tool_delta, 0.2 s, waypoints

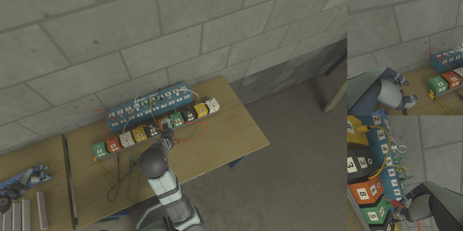R -81 948 438, 31 84 44, -44 -29 85, 4, tips 13 27 105, 13 49 105, 6 37 54, -8 35 49. L -636 837 155, 50 82 29, 51 0 -86, 15, tips 13 -20 104, 13 -59 105, 5 -36 62, -8 -34 56. Base. Camera 1915, -6 89 46, 100 6 0

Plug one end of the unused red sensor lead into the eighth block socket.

R511519499498490483496t501507498i501493498m500500500r500500500 L500500500500500500501t500500500i500500500m500500500r500500500 B500500500
